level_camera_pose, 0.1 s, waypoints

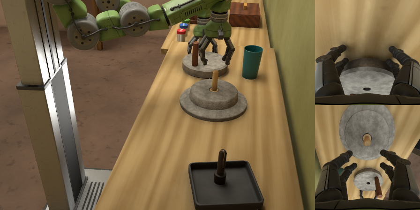R 210 541 1164, 0 100 1, -100 0 1, 66, tips 19 -43 150, 18 39 150, -18 41 149, -18 -36 150. L 212 694 1545, 0 99 -12, 100 0 -1, 101, tips 18 59 146, 18 -58 147, -18 -58 147, -18 59 147. Base. Camera 1646, -1 54 84, 100 1 0
R553635541500600501400500501066t500500500i500500500m500500500r500500500 L553673636500599488600500499101t500500500i500500500m500500500r500500500 B500500500

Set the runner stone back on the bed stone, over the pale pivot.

R553637547499600500400499501100t500484497i500520497m500518497r500478497 L553674636501599487600499498101r500501500
